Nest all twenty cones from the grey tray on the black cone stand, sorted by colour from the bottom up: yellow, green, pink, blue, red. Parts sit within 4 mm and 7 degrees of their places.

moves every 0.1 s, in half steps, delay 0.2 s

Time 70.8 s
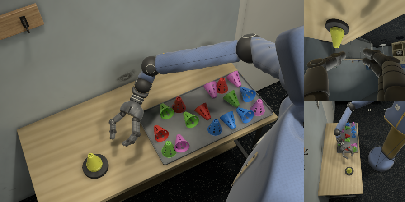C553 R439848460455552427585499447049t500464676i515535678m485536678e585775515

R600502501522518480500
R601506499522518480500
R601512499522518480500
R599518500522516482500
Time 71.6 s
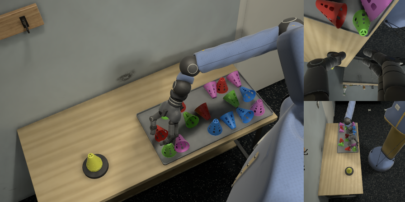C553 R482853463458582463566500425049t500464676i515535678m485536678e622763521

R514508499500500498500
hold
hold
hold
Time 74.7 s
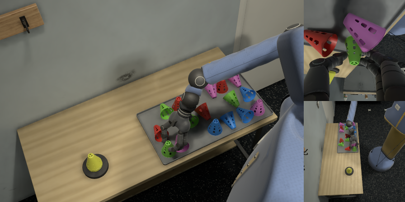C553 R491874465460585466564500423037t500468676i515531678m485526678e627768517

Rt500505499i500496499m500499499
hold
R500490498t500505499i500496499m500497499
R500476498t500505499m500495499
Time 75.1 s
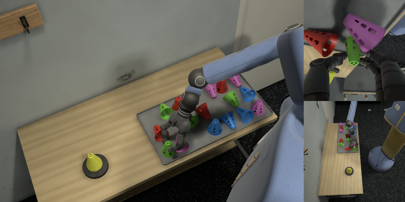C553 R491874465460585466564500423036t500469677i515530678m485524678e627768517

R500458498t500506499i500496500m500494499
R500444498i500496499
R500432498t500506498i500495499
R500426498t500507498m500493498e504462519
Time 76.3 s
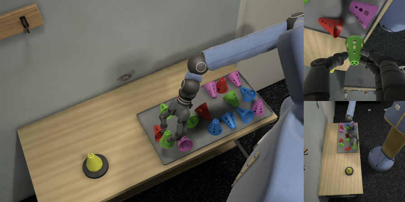C553 R491852465460585466564500423031t500471676i515527678m485523678e628758522

R455472489
R427466484
R407466482
R400468479
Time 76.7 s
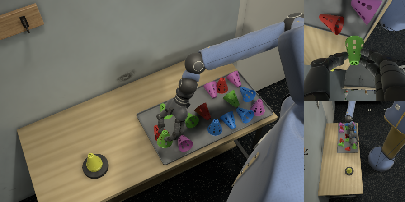C553 R486849464460585466564500423031t500471676i515527678m485523678e624759522

R395472481502502498500
R395474481
R396476479502502498500
R394478479
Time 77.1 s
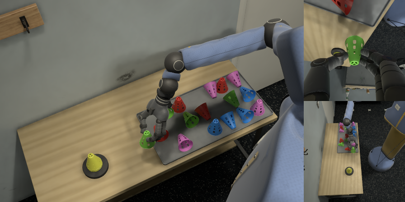C553 R465843460460585466564499423031t500471676i515527678m485523678e603765522

R394482479502502498500t500507498i500496499m500494498
R396486479t500508498i500495499m500493498
R396488479500502498500t500509498i500494499m500492498
R394490479
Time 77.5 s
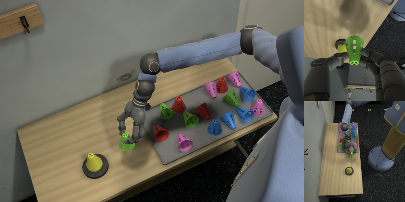C553 R443839456461586467563499422031t500471676i515527678m485523678e579768518

R394496479502502498500t500510497i500494498
R398504479
R408512480
R431520485
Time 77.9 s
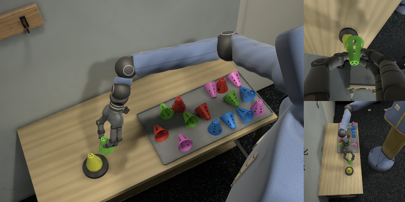C553 R420838452462586467563497422031t500472676i515527678m485523678e556768511

R455520491
R478510496
hold
R502498498t500508498i500495499
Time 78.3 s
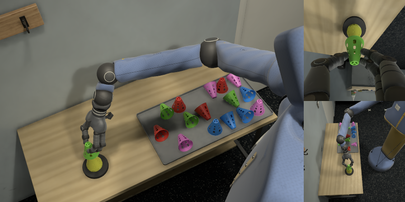C553 R404842449462587467562497422030t500472676i515526678m485523678e541768504

Rt500506498i500496499m500493498
hold
hold
R501518494m500494498
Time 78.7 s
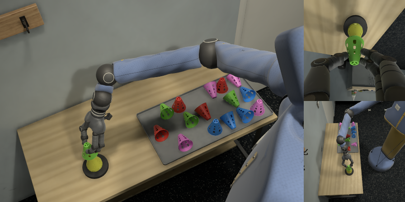C553 R403843449462587468562498422031t500472676i515526678m485523678e541769504

R501540492
R501560492
R502564496
R502556496
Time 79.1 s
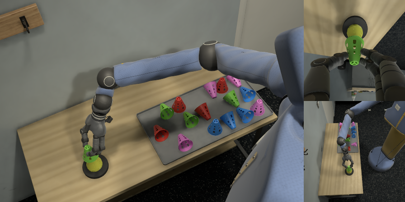C553 R403848448462587468562498422031t500471676i515526678m485523678e541770502

R500540498t500508498i500495499m500493498
R500530496t500509498i500494499m500492498
R502526496t500507498i500496499m500494498
R502514496
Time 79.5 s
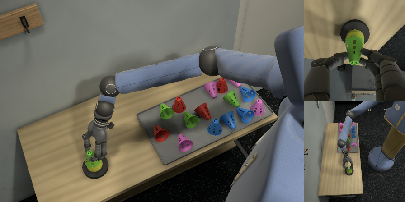C553 R403860448462587468562498422031t500471676i515526678m485523678e542775499

hold
R500498498
hold
hold
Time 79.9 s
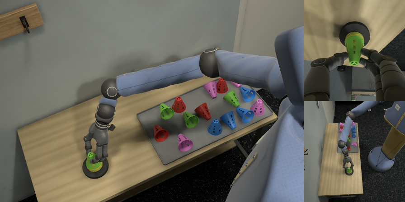C553 R403863448462587468562498422031t500471676i515527678m485523678e542777498

Rt500505499i500497500m500495499
Rt500502500i500499500m500498500
Rt500499500i500501500m500501500
Rt500498500i500502500m500502500
Rt500497500i500503500m500503500
Rt500496500i500504500m500504500
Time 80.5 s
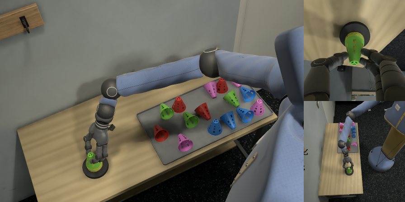C553 R403863448462587468562498422032t500471677i515527678m485524678e542777498

Rt500493500i500508500m500511500
hold
hold
hold
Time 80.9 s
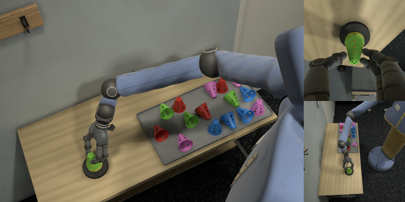C553 R403863448462587468562498422043t500466677i515532678m485530678e542777498

hold
hold
R517484512
R533470526500502498500i500499500
R548468541499512492500
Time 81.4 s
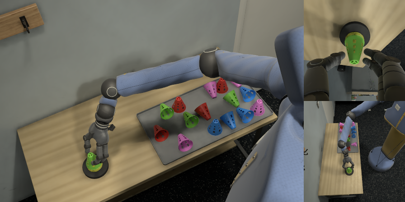C553 R403863448462587468562498422052t500462677i515537678m485537678e542777498

R553476546496520485500
R551484548494526481500
R546488541494528477500
R544488539495530475500
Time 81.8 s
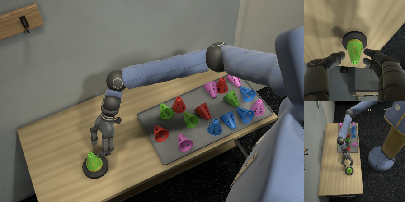C553 R412858456464588470555494417052t500462677i515536678m485537678e550774504

R542488537495530475500
R544492537495530475500e500474518
R544492537492530477500e497454530
R544492539492530477500e496438536
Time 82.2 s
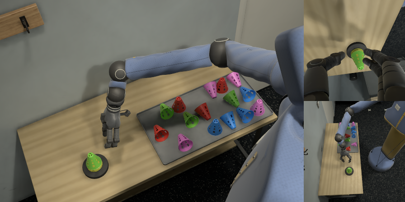C553 R422856466472592473534483408052t500462677i515536678m485537678e553772507

R544490539495530475500e492434533
R544492539495528475500e493444527
R544492539494528477500e495450524
R544494539492530477500e493446523
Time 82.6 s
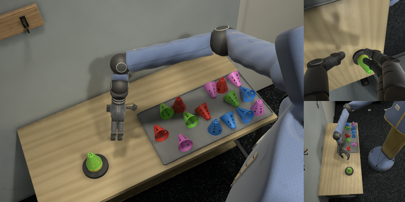C553 R430855473480594473512475404052t500462677i515536678m485537678e553760515

R544494541493530475500e492442521
R544494539495528475500e488442519
R544494539494528477500e490442519
R546496541494530477500e490444517
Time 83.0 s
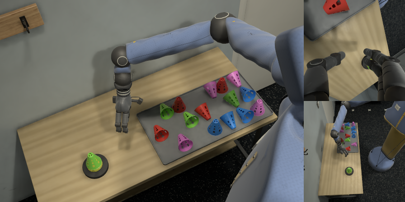C553 R440854482490596472486471405052t500462677i515536678m485537678e553749520

R546496541494530477500e489450513
R544496539494530477500e485450510
R544498539492530477500e487464507
R544498541494528477500e490472503
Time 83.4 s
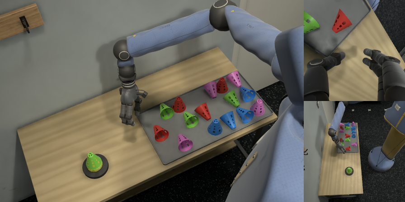C553 R451854493501595469458472414052t500462677i515536678m485537678e553737524

R544498539494528477500e484466502
R544500539494530477500e482468502
R544500541494530477500e482478500
R546502539495530475500e482478496
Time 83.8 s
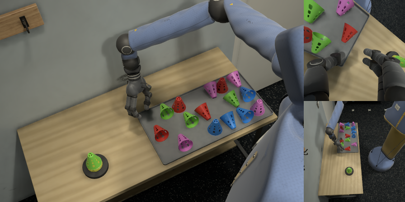C553 R459854501508593464438476425052t500462677i515536678m485537678e552728526

R546502539494530477500e478478498
R546504539494528477500e481494494
R546506539494528477500e479504492
R546512539494528477500e475504487
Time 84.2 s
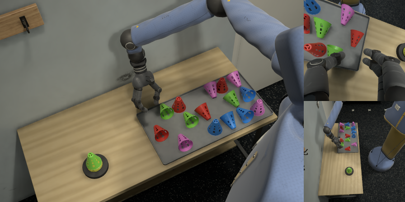C553 R470855511515589456418486445052t500462677i515536678m485537678e550722527

R546514541494526481500
R542518537497516488500
R535520526501506494500
R519510512
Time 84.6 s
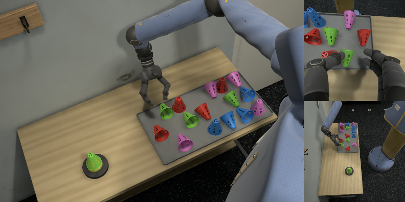C553 R480858520518584448407498464052t500462677i515536678m485537678e549723526

hold
R500496496
hold
hold
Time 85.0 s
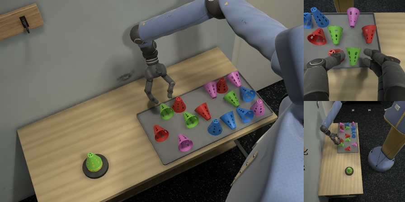C553 R484861525519583447406500467052t500462677i515536678m485537678e550725526

hold
R502516496
R502536496
R502554496
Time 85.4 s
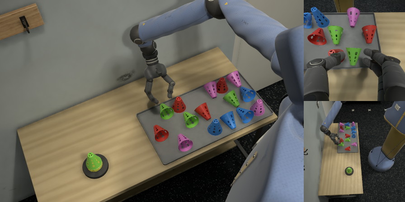C553 R484861524519583448406500466052t500462677i515536678m485537678e550725526

R500562498
R500558496
R502544496
R502534496
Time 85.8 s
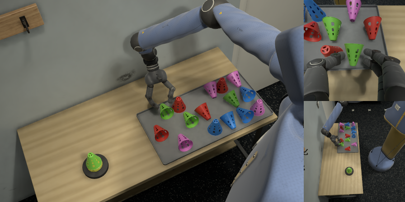C553 R484874524519583447406500466052t500462677i515536678m485537678e545733522

R502528496
R500514496
hold
R502498498500502500500
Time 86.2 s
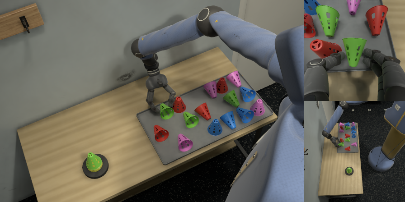C553 R484881524519583448406500466052t500462677i515536678m485537678e541740518

hold
hold
hold
hold
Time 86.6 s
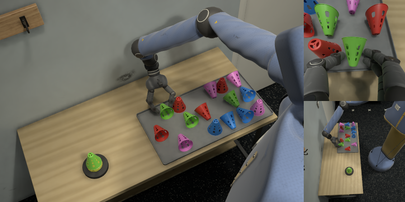C553 R484882525519583447406500467052t500462677i515536678m485537678e541740518

R503496494
R505494494
hold
hold
hold
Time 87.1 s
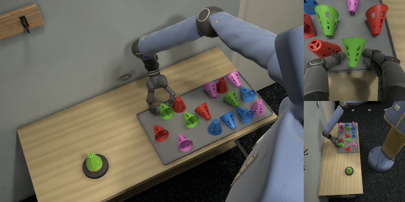C553 R485881524518583447406500467052t500462677i515536678m485537678e541740518

Rt500506500i500494500m500494500
hold
Rt500506500i500494500m500494500
Rt500499500i500500499m500494500
Ri500500499m500494499
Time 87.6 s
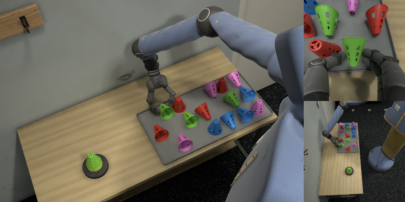C553 R484881524518583447406500467045t500465677i515533679m485533678e541740518

Rm500494499
Rm500495500
Rm500499500
Rt500505499i500497500m500499500
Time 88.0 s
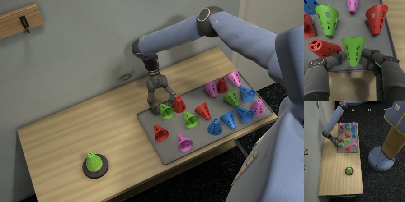C553 R485881524518583447406500467043t500464677i515533678m485527678e541740518

Rt500509498i500495499m500497499
Rt500512497i500492498m500494498
Rt500510497
R500486496i500491498m500492497
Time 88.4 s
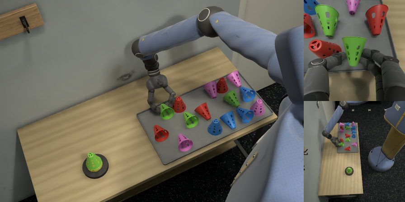C553 R485881524518583447406500467040t500466677i515532678m485525678e541740518

R500466496t500509498m500492498
R502440496e508460519
R502416498
R502414498
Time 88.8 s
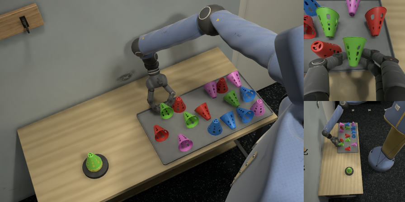C553 R484879524518583447406500467037t500468676i515531678m485524677e543738520

R502428496
R500454496
R500476496
R500492496
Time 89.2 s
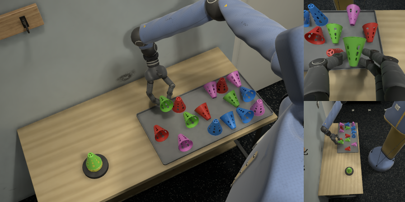C553 R485863524518583448406500467037t500468676i515531678m485524678e550726526

hold
hold
R484484480
R466472464502498502500
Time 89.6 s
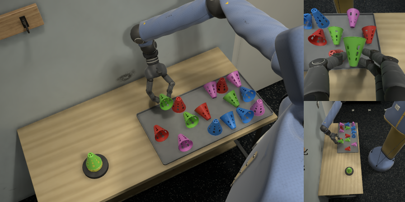C553 R485860524518583447406500467036t500468676i515531678m485524678e551725527

R453466451511494509500
R451468447520492518500
R451470447524490525500e540472520
R455472451525488527500
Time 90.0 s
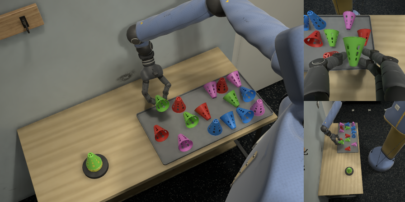C553 R478856518517585450406499465036t500468676i515530678m485523678e551722527

R455474451527488527500
R455476451527490527500
R455480451525490527500
R455480449525490527500
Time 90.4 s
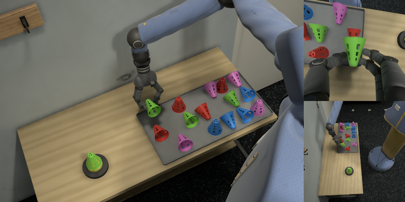C553 R468851508504595468411489456036t500468676i515530678m485523678e560716531

R455480449525490527500e506492503
R457480449525488527500
R455482449525488527500
R455484451527488527500
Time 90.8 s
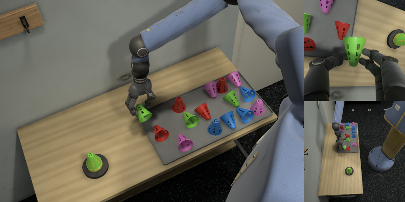C553 R458847498487598486417482447036t500468676i515530678m485523678e563714533

R455486451527488527500
R457486449527488527500e485512494
R457488449525488527500e481514492
R455488449527488527500e475518489
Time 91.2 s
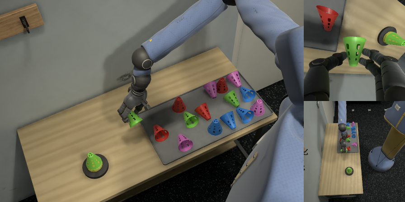C553 R447844488469595503427478436036t500468676i515530678m485523678e560715532

R455490449527488527500e473524487
R453490449527488527500e473528487
R455492451527488527500e475534485
R453492449527488529500e470530483
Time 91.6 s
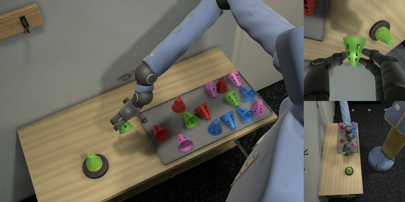C553 R437842478451585517437479425036t500468676i515530678m485523678e554717529

R455494449527488527500e460522480
R455496451527488527500e444510474
R457498453525488527500e425494466
R458498457524490525500e400476453
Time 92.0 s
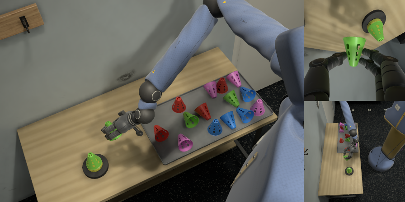C553 R427840468434570527447483417036t500468676i515530678m485523678e546723525

R460500458524490525500e392480442
R462502460524490523500e389494432
R464504464524490523500e390506422
R458506461522490522500e398528417
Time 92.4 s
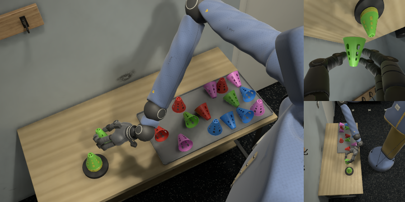C553 R418839460422554532455488411036t500468676i515530678m485523678e527720516

R458512459520490520500e431570426
R462514462516494516500e471590449
R467518466509498511500e495584467
R476514475e502558480
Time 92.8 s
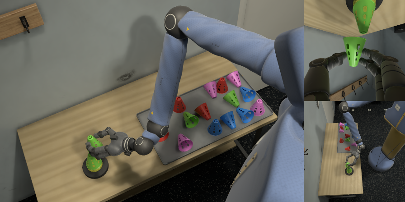C553 R409840450412535533464496407036t500468676i515530678m485523678e510727501

Re503528492
hold
hold
hold
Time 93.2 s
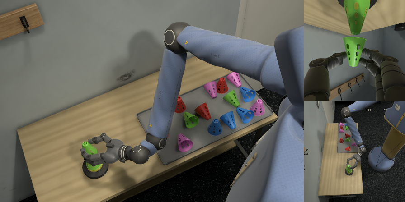C553 R404843446411530533465498406036t500468676i515530678m485523678e509738497

R500498498502500500500
R500504496
R505524494e522540502
R507546493e540572502
